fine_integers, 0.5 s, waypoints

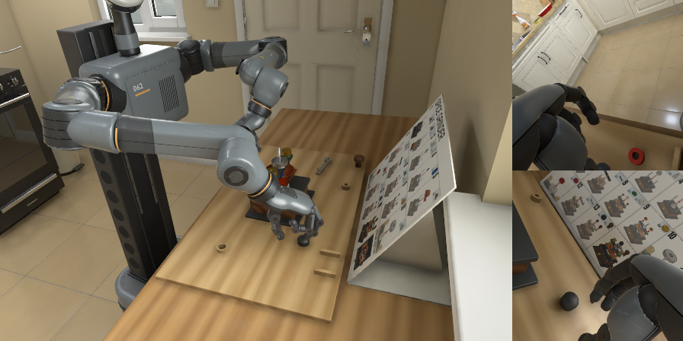R 715 -229 77, 0 0 -100, 76 65 0, 39, tips 17 19 123, 26 75 124, 6 74 124, -13 40 66. L 462 -51 103, 1 1 -100, 48 88 1, 30, tips 17 -15 108, 27 -78 109, 6 -44 75, -13 -40 66. Base. Camera 1003 -778 610, -48 71 -52, 85 53 -7
71534,-22917,7666,13228,28476,-50,3911,1676,1899,12309,2609,7485,12424,560,7434,12444,-1309,3995,6626,46240,-5081,10320,7710,30415,101,2951,1668,-1497,10777,2684,-7813,10911,560,-4382,7498,-1310,-4019,6643,0,0,0

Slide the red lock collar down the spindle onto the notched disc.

71659,-22891,7684,13227,28466,-45,3896,1686,1888,12307,2590,7482,12426,560,7471,12433,-1323,3987,6584,45138,-4822,3320,7789,30437,43,2991,1675,-1482,10775,2629,-7825,10905,560,-4414,7497,-1332,-4097,6572,-1,1,-9
